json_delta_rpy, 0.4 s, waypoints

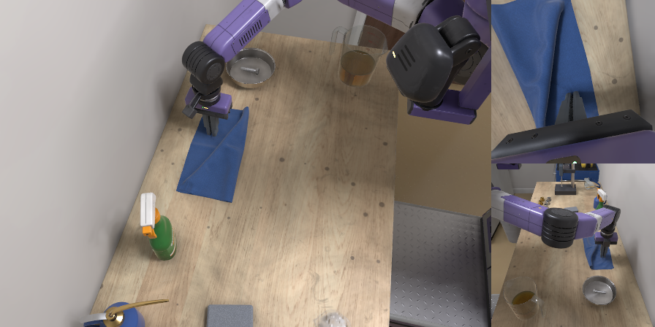R 856 39 14, 0 -1 -100, 100 -5 0, 4. Camera 608 677 950, 12 -50 -86, -98 -22 -1

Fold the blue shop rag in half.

{"arm": {"position": {"x": -3.7, "y": -0.6, "z": 6.6}, "grip": 0.00}}
